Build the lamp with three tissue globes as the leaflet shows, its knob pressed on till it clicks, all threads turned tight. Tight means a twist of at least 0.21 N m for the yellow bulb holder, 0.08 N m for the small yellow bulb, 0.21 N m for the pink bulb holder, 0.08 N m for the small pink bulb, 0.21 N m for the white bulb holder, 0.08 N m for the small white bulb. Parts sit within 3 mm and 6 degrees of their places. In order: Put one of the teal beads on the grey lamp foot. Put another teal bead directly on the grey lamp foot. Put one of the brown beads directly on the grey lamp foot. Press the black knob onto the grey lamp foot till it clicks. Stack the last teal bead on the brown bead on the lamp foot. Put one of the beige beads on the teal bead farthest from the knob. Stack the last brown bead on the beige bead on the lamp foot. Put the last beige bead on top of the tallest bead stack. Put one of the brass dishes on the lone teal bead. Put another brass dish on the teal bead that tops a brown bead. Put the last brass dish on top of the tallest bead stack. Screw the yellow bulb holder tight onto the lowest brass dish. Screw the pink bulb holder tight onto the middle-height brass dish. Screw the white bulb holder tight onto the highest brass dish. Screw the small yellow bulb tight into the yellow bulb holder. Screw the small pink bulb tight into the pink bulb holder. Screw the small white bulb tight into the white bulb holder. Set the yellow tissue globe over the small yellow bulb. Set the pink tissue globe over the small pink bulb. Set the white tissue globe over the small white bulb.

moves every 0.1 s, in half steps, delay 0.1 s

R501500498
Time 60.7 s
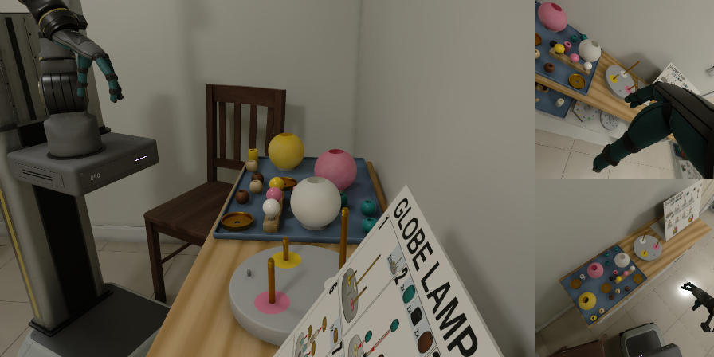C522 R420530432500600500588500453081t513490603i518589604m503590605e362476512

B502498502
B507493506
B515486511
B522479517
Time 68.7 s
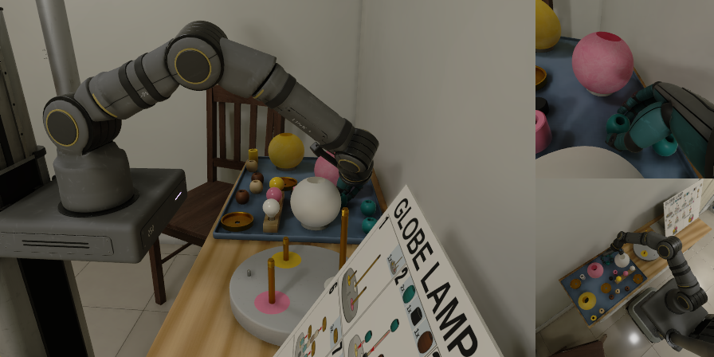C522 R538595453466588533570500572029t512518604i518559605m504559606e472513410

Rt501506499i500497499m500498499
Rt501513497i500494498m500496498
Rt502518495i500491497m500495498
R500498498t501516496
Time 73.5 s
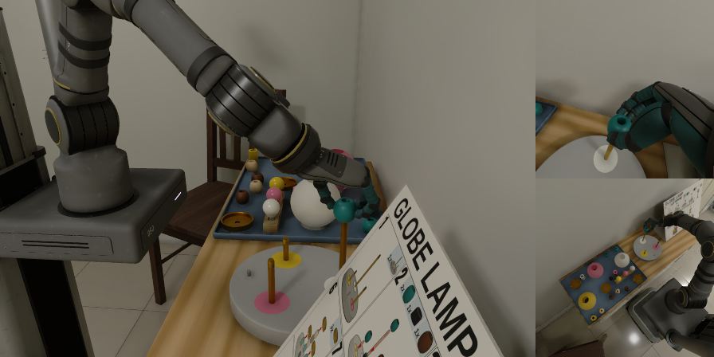C522 R526562373516588545594500467025t512520604i518557605m503558605e439484400

R500566500
R500566500
R500566500
R500564500
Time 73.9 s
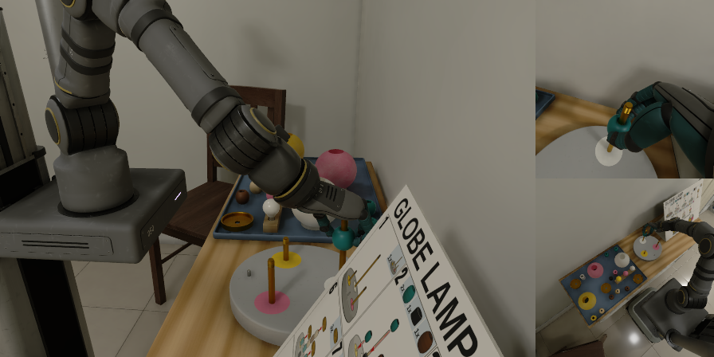C522 R526574373516588545594500467025t512520604i518556605m503558605e442488396

R500562500
R500556500
R500546500
R500534500
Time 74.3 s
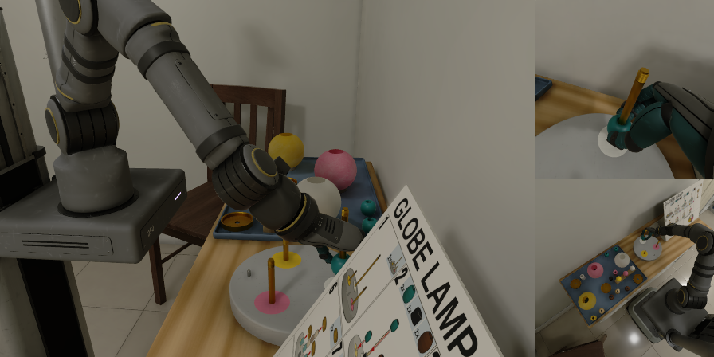C522 R526585373516588545594500467025t512520604i518556605m503558605e445493391

R500518500
hold
hold
R500500500
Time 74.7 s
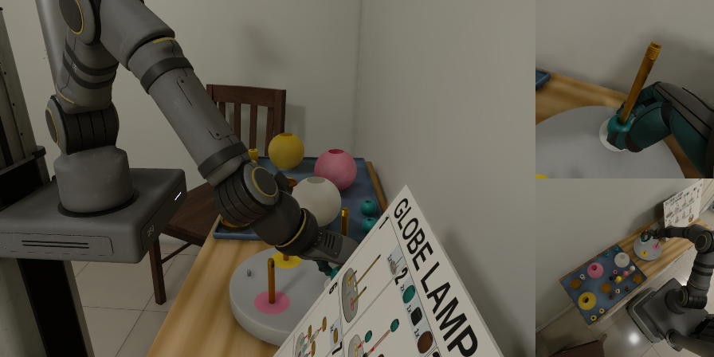C522 R526589373516588545594500467025t512520604i518556605m503558605e446495389

hold
Rt500511498i499493498m501495499
Rt500504499i500498499m500498499
Rt500499500i500501500m500501500
Rt500499500i500501500m500501500
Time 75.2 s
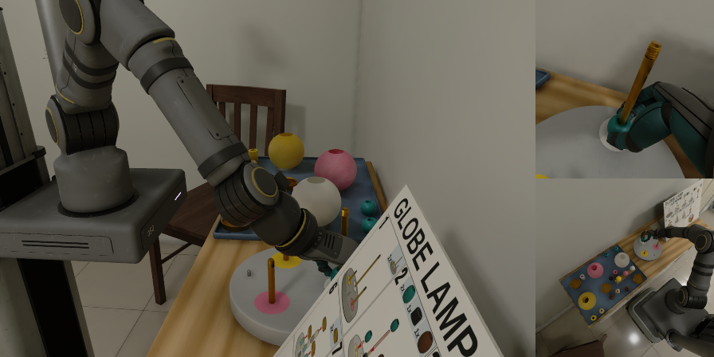C522 R526590373516588545594500467026t512519604i518557605m503559605e446495389

Rt500499500i500502500m500502500
Rt500498500i500502500m500502500
R500496498t501494500i500507500m500506500
R497482492t501492500i500510500m500508500
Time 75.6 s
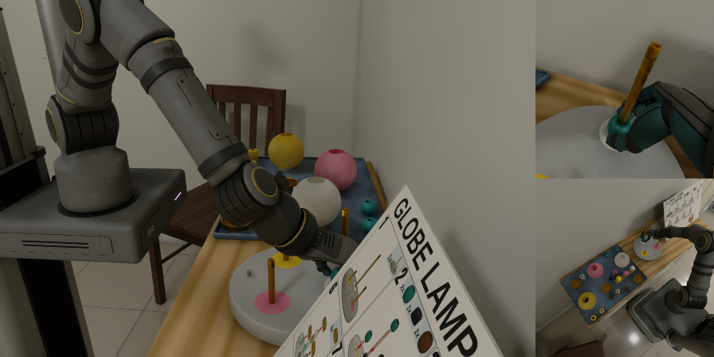C522 R526589373516588545594500467033t512516604i518561605m503562605e446495389

R496466483500498500500
R496446485498492500500
R499434490496486502500m501502500
R500418496492476503500
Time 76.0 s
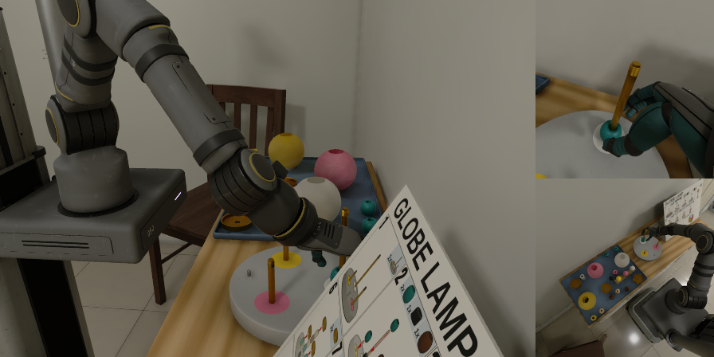C522 R525581371514588545596500471046t513510604i518569605m503569605e444492391

R502406500488468503500
R504400504486462502500
R505402509484460502500
R510408519486460502500
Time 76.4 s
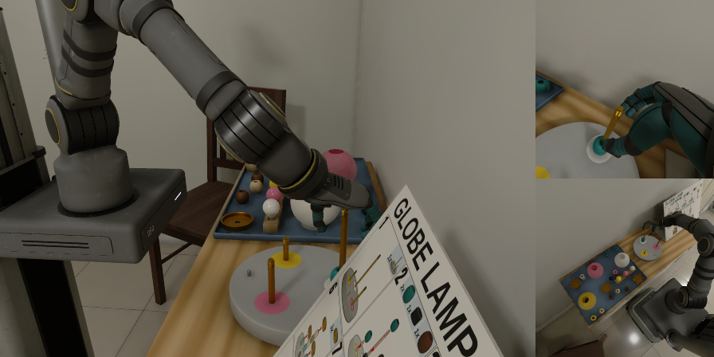C522 R525564371504592539600499492047t513509604i518569605m504569605e443488396

R513418528486462502500
R520432542486462500500
R524448555486462498500
R531468570486460496500
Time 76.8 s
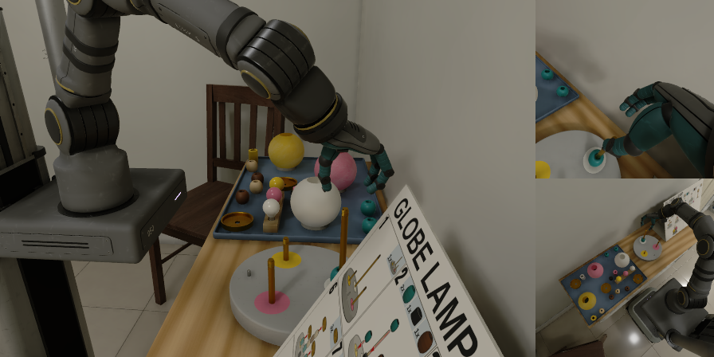C522 R528553377496595531599500513047t513509604i518569605m504569605e443487399

R532488576486460496500
R534508578485460494500
R534522578485460494500
R532532576487460493500
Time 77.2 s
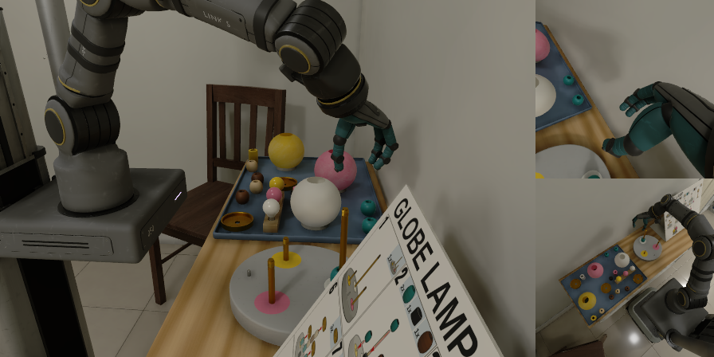C522 R533551390492598520593500537047t513509604i518569605m504569605e445487402

R530540574487460493500
R530544572487460491500
R530552574487458491500
R530558574489460491500
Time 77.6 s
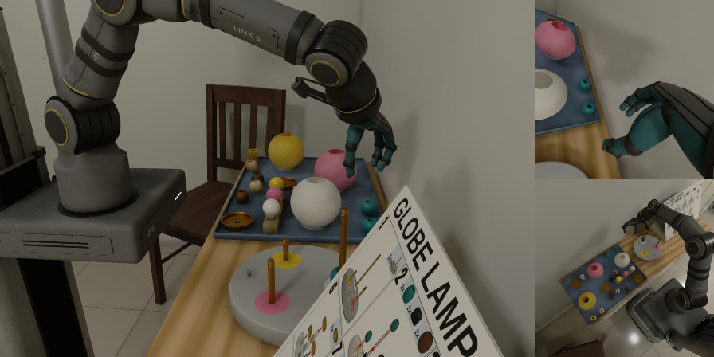C522 R539560404493599509579500562047t513509604i518569605m504569605e452491404

R528564572489460491500
R529570570491462489500
R527572565491466489500
R522568555495478491500
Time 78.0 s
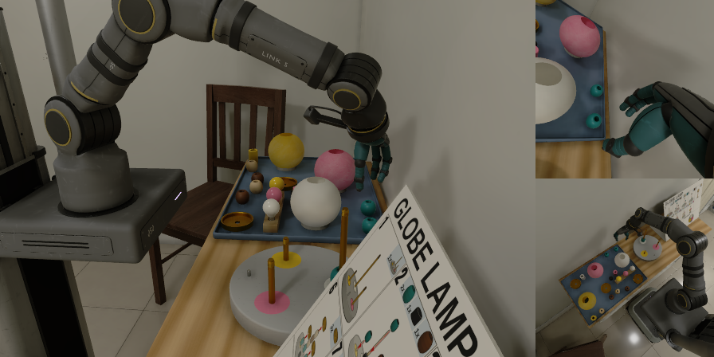C522 R545572417498600501562500579047t513509604i518569605m504569605e460497404

R516560542496488496500
R509554525
R506550515
R504534504
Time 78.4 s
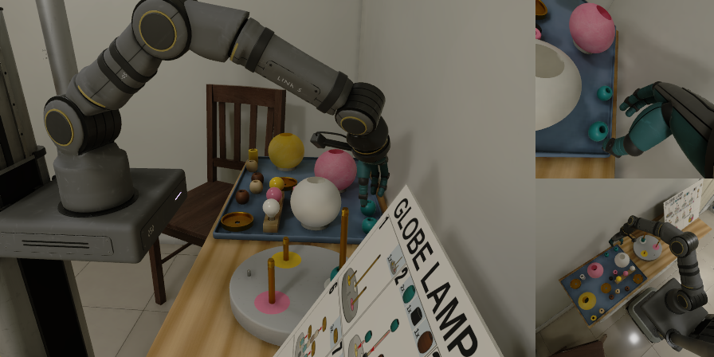C522 R547581422500600500558500582047t513509604i518569605m504569605e463501405

hold
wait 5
R498498498
hold
hold
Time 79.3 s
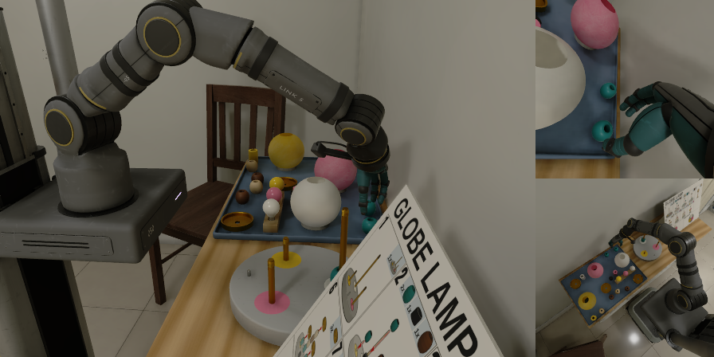C522 R547584423500600500558500582047t513509604i518569605m504569605e465503405

hold
R500518500
R502536502
R502548502
R502548500
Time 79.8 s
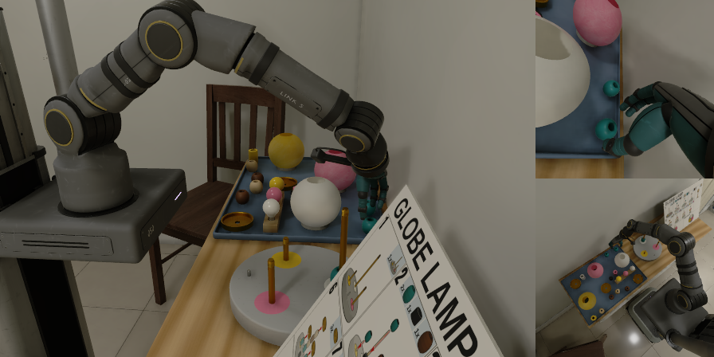C522 R547589423500600500558500582047t513509604i518569605m504569605e466505404

R500540498
R500530498
R500516500
hold
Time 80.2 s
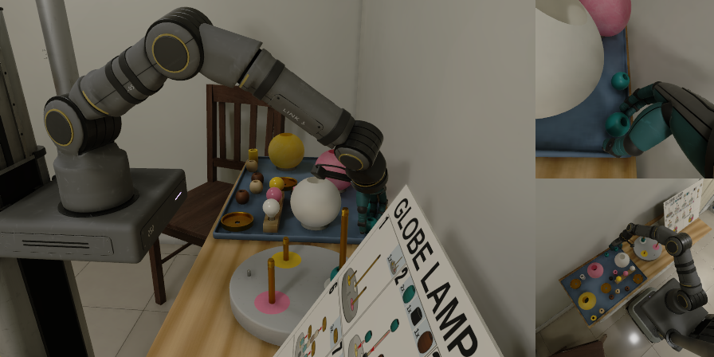C522 R547595423500600500558500582047t513509604i518569605m504569605e468508403

hold
R500500500
hold
Rt500504500i500497500m500497500
Rt500506500i500495500m500495500
Ri500495500m500495500
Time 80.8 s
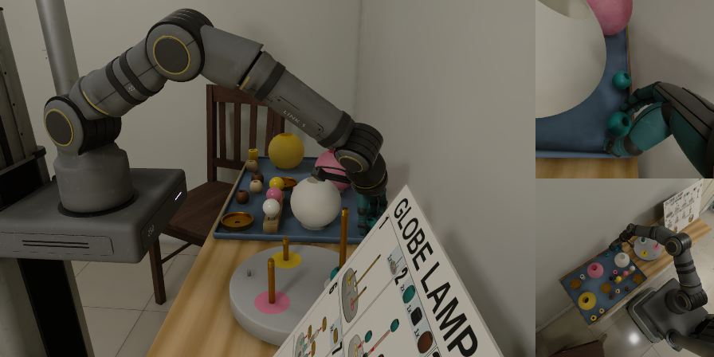C522 R547596423500600500558500582044t513511604i518568605m504568605e468508403

Rt500504500i500495500m500495500
Rt500504500i500496500m500495500
Ri500496500m500495500
Rt500503500i500496500m500495500
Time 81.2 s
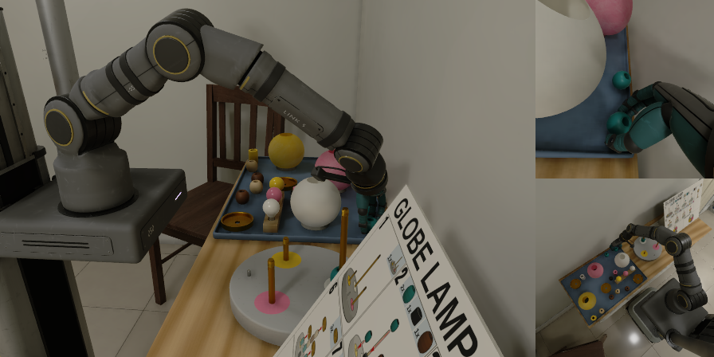C522 R547596423500600500558500582031t513517604i518561605m504561605e468508403

Rt500503500i500496500m500495500
Rt500499500i500496500m500497500
Ri499500500m500499499
Rt500507499i499498499m500498499
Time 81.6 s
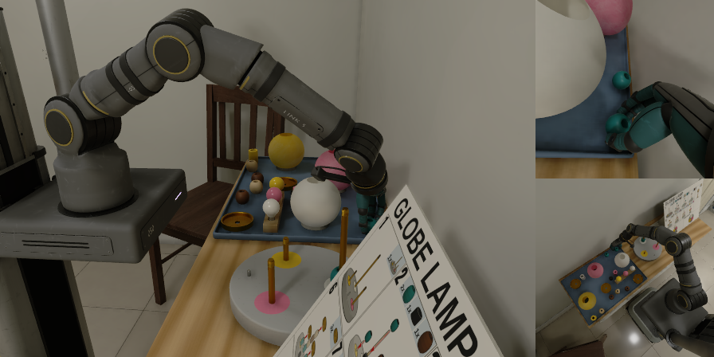C522 R547596423500600500558500582029t513516604i518558605m504558606e468508403

Rt501514497i500495498m500496498
R500496500t501518496i500491498m500495499
R498482498t501516496i500491498m500494498
R496468496i499490498
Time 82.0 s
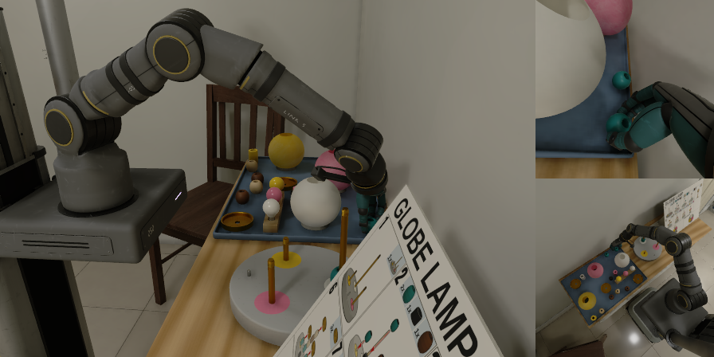C522 R547595423500600500558500582026t513520604i518557605m504558605e468508403

R489460491m500493498
R479460486500504500500e477464504
R464458476500512500500e462450502
R450454464500520500500e446438500
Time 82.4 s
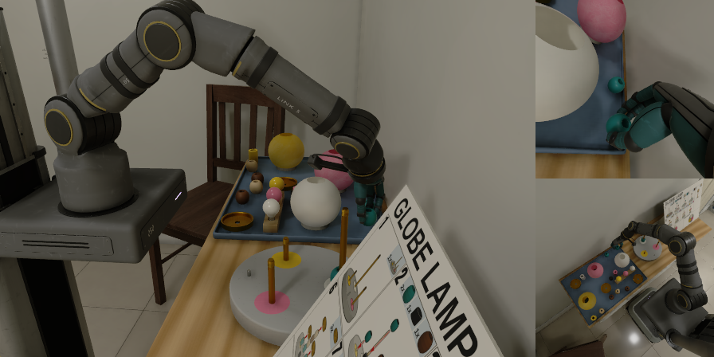C522 R544588421500600500560500580025t513519604i517557605m503558605e463502403

R433450450500530500500
R420448441502536500500
R414452438502540502500
R412458436500542502500
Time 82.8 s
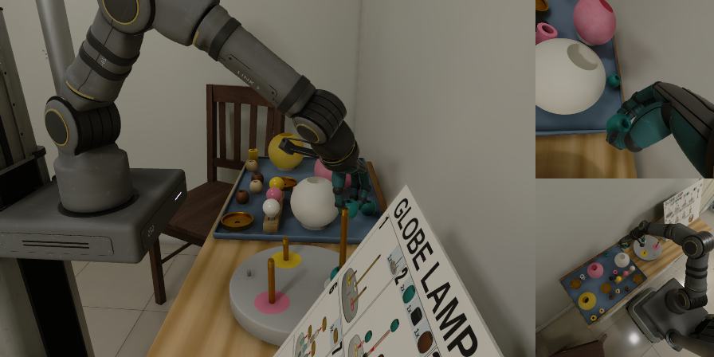C522 R531579411501600500575499566025t513519604i517557605m503558605e449489403

R412464436500544502500
R410468436500542502500
R414476438500538502500
R422486443500534502500
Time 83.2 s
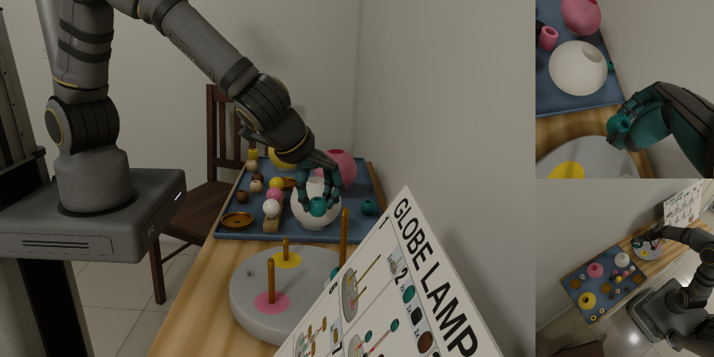C522 R515573400500600500590500545025t513519604i517557605m503558605e434480409

R437498453500526502500
R454508465502518500500
R472524479500512500500
R485534488500508500500
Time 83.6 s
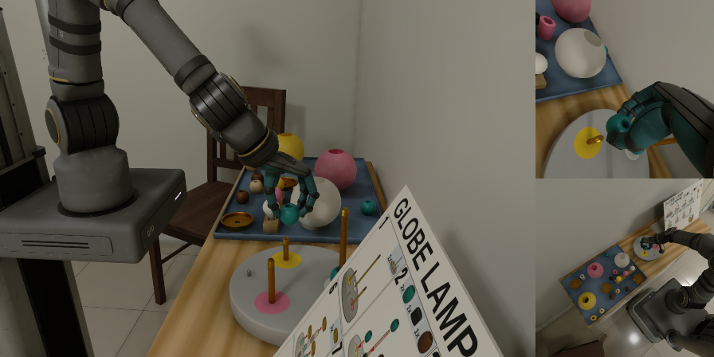C522 R506574393501600500595499532025t513519604i517557605m503558605e429478411

R492528495500504502500
hold
hold
hold
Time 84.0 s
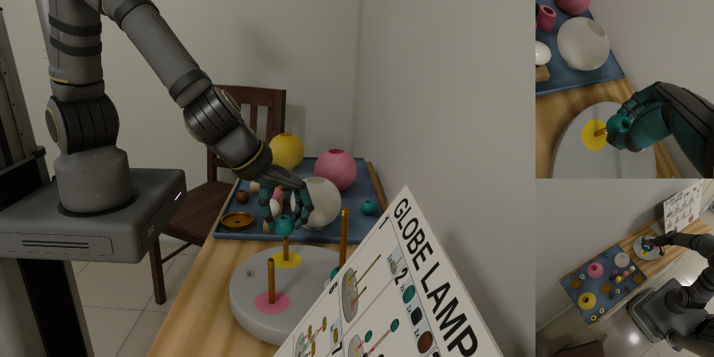C522 R505578392500600500595500530025t513519604i517557605m503558605e430478410

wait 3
R502500500
hold
hold
R504504498
R506508499
R506510501
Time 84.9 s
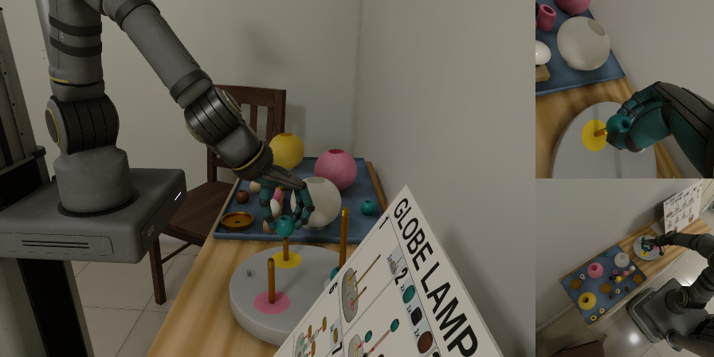C522 R505578392500600500595500530025t513519604i517557605m503558605e430479410

R504512500
R500512500
R500514498
R500520500
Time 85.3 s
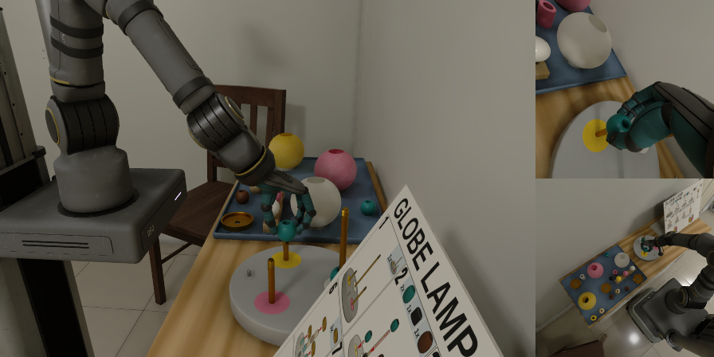C522 R505581392500600500595500530025t513519604i517557605m503557605e432479408

R500530500
R500538500
R500540500
R502536498
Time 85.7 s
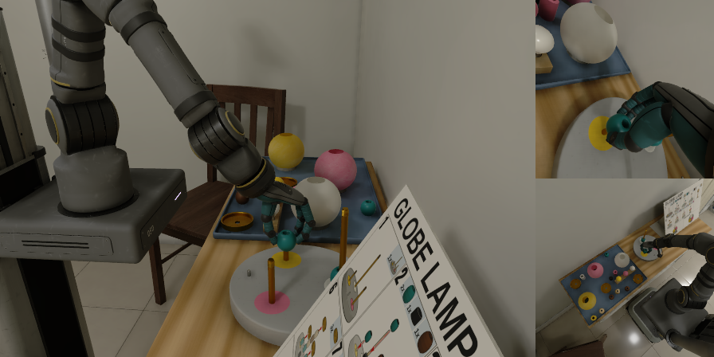C522 R505586393500600500595500530025t513519604i517557605m503557605e434481405

R502528500
R500516500t500515496
R500508500
hold
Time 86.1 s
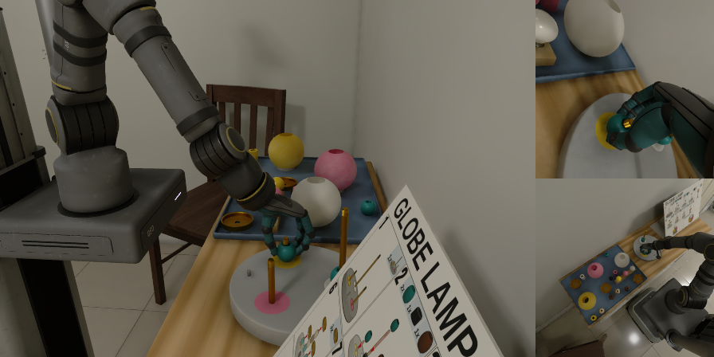C522 R505590393500600500595500530025t512519604i517557605m503557605e436483401

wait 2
Rt500508499i500495499m500497499
Rt501500500i500499500m500499500
Rt500499500i500501500m500501500
Rt500499500i500502500m500502500
Rt500498500i500502500m500503500
R500496498t500498500i500503500m500503500
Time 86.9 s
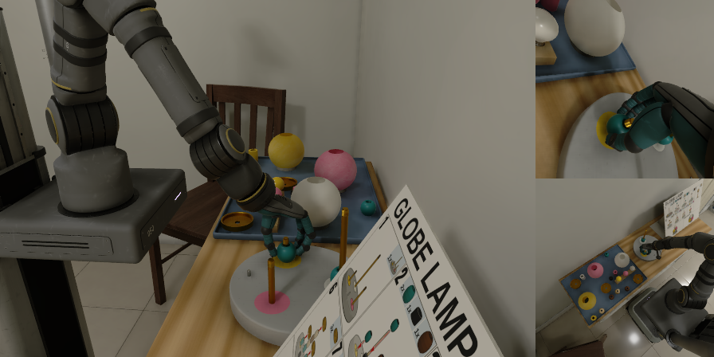C522 R505591393500600500595500530029t512517604i518559605m503559605e436483401

R502478500t500492500i500509500m500509500
R502456500500498500500t500494500i500509500m500509500
R502428502502488500500
R500410504504476500500i500503500
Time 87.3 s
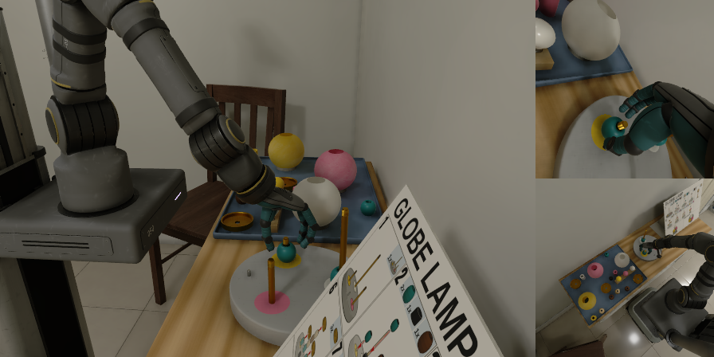C522 R506586393500600500595500531044t512511604i518567605m503568606e435482404

R496400514506466503500
R491402525506460505500
R487414543506456505500
R484428557508456505500
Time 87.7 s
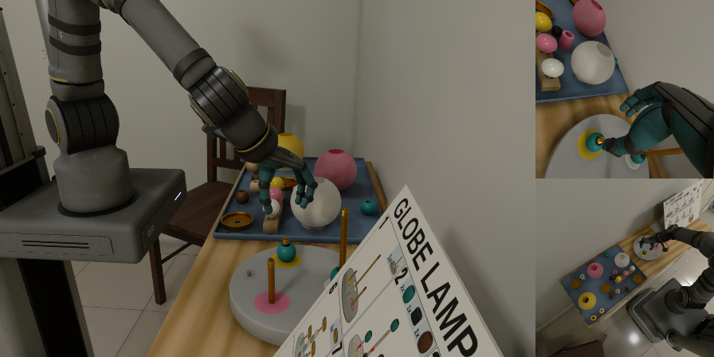C522 R505569396499600503587500550047t512510604i518569605m503570606e429478411

R482448569508456505500
R482464576507456507500
R479480582505456507500
R479492582505456507500
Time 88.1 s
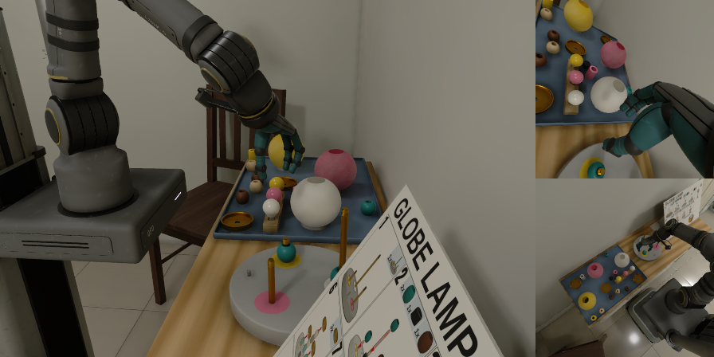C522 R501559410494600505568500574047t512510604i518569605m503570606e426477416

R477504582505456507500
R479510580505456507500
R479516580505458507500
R479520578505458507500
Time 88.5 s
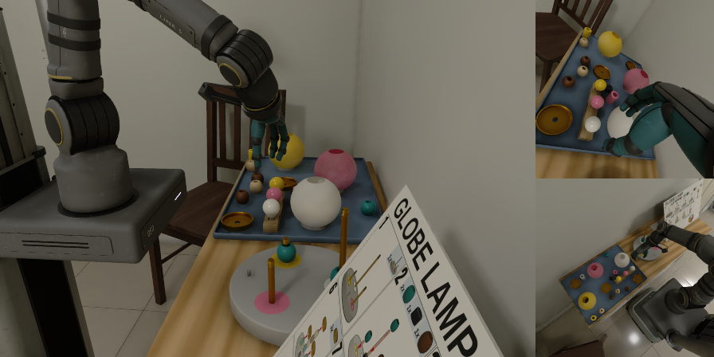C522 R497560423489599505548501588047t512510604i518569605m503570606e426477417

R477526578503458508500
R477530578503456508500
R477534578503456508500
R477538578503456506500
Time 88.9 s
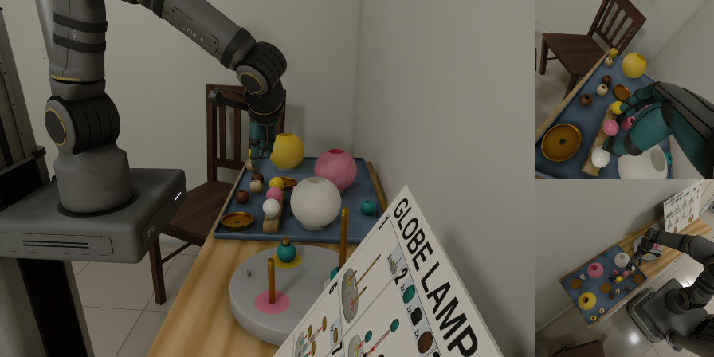C522 R492566439482598503520500598047t512510604i518569605m503570606e432478416

R477542580501458506500
R475548582501458506500
R473556580499460508500
R474562574499462506500
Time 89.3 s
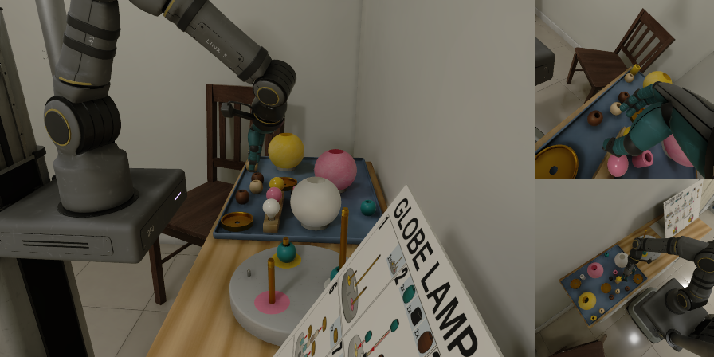C522 R488573452478598499497500600047t512510604i518569605m503570606e439481415

R476564554500470504500
R480558532502480502500
R489538513502490502500
hold
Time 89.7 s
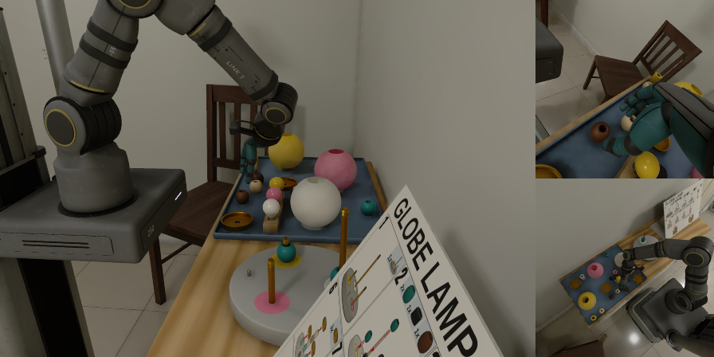C522 R484584461476597495479500598047t512510604i518569605m503570606e450486415

hold
hold
R496516496
R492534495
R490546495
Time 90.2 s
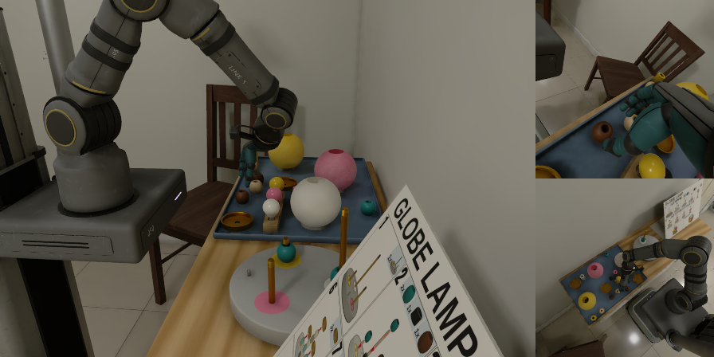C522 R483587461476597495479500598047t512510604i518569605m503570606e453488415

R490544497
R490536497
R492528497
R496516498
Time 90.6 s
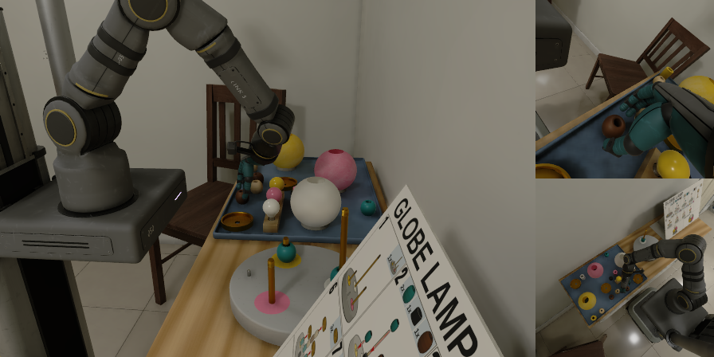C522 R482594460475597495479500598047t512510604i518569605m503570606e456491414

hold
R500502498
hold
hold
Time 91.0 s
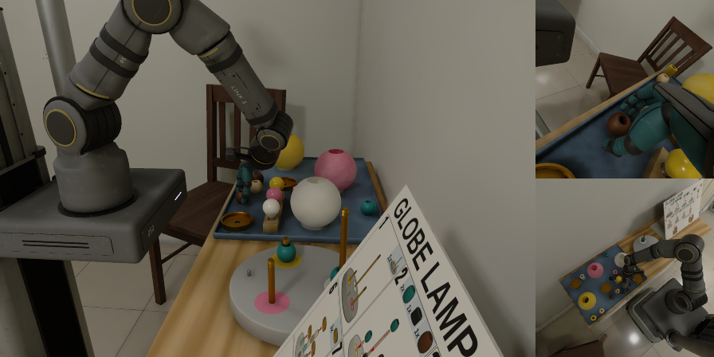C522 R481596460476597495479500598047t512510604i518569605m503570606e457492413

Rt500504500i500497500m500497500
Rt500506500i500495500m500495500
Ri500495500m500495500
Rt500504500i500495500m500494500
Rt500504500i500495500m500494500
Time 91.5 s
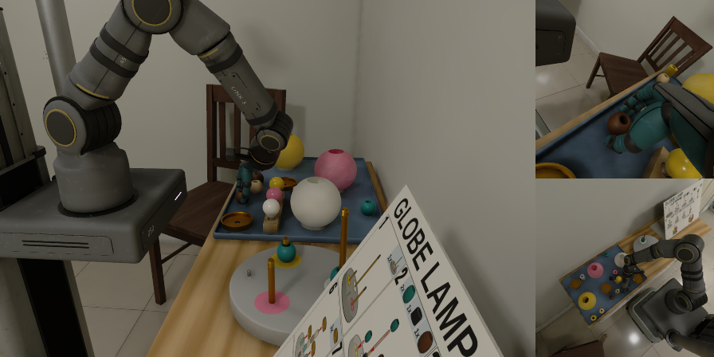C522 R481596460476597495479500598036t512515604i518563605m503564606e457492413

Ri500495500m500494500
Rt500504500i500495500m500494500
Rt500504500i500495500m500494500
Rt500499500i500497500m500499499
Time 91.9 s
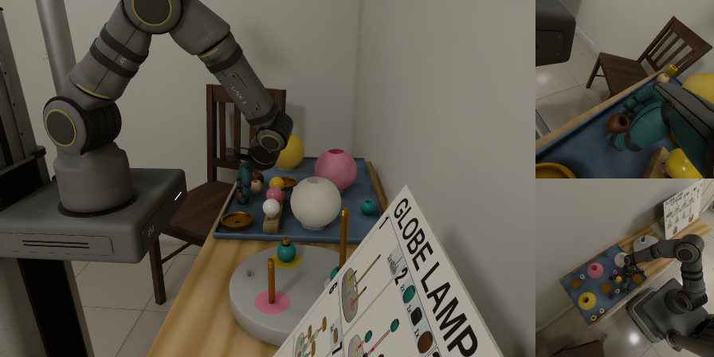C522 R481596460476597495479500598028t512518605i518558606m503558606e457492413

Rt501506499i500497499m500498499
Rt501513497i500494498m501496498
Rt501518495i500491497m501494498
R500496500t501517496
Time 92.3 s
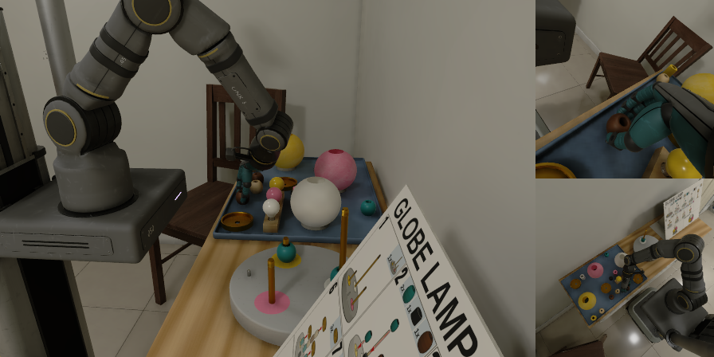C522 R481596460476597495479500598026t513519604i518557605m503558605e457492413

R502480498500502500500i499490497m500493498
R506458497500506500500
R509430489500514500500
R510410479500522500500
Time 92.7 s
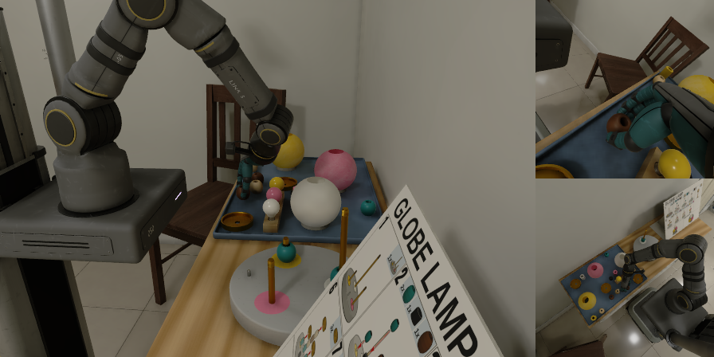C522 R482591460476597495481500598025t513519604i517557605m503557605e455490414

R513398457500532500500
R515398437500538500500
R517410415500542500500
R519422401500542502500
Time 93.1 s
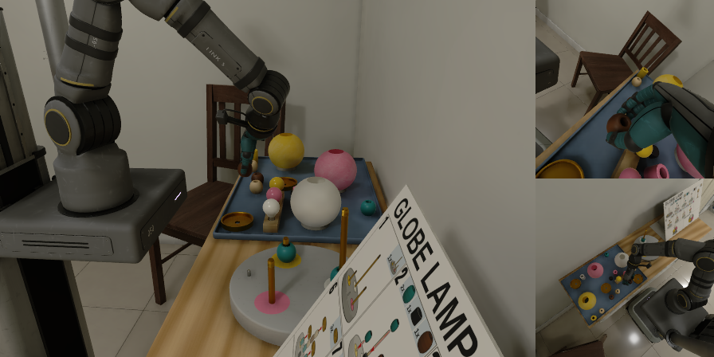C522 R485572450476597501504500600025t513519604i517557605m503557605e437479416

R522438392500544502500
R522450388500544502500
R521464386500544500500
R521472386500544500500
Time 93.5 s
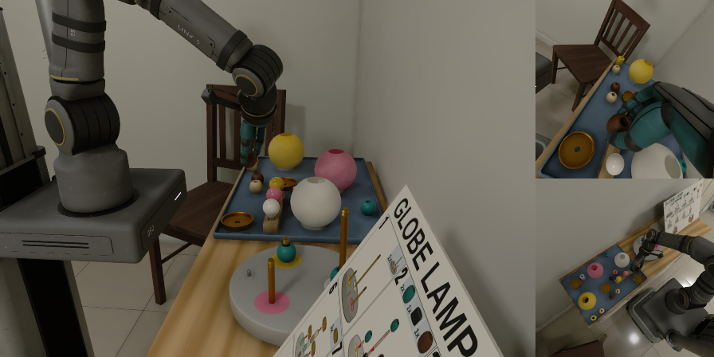C522 R488562431477597508531500595025t513519604i517557605m503557605e429477416

R519478385500544500500
R519484383500544502500
R519490383500544502500
R521496382500544500500
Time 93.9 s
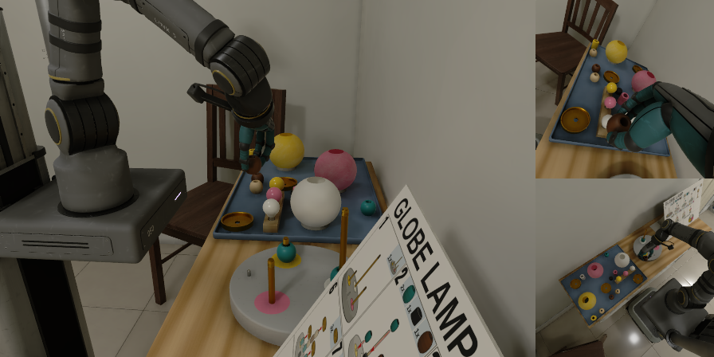C522 R491559413479597513553500585025t513519604i517557605m503557605e428477414

R519500379498544500500
R519504377498544500500
R520510375498544500500
R520516375500542500500
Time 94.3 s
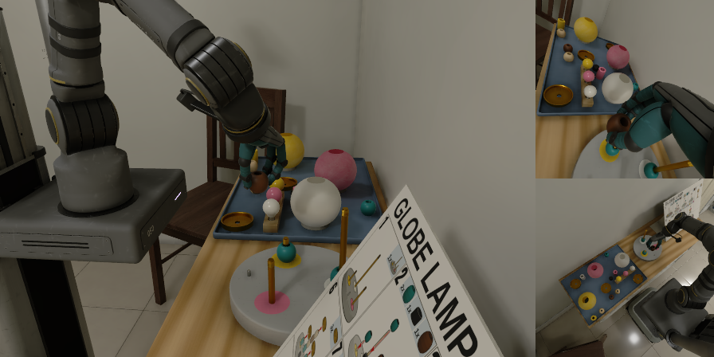C522 R495560389484597519576500565025t513519604i517557605m503557605e431480405

R519522381500538500500
R515526395500532500500
R513528419498526500500
R510528441498518500500
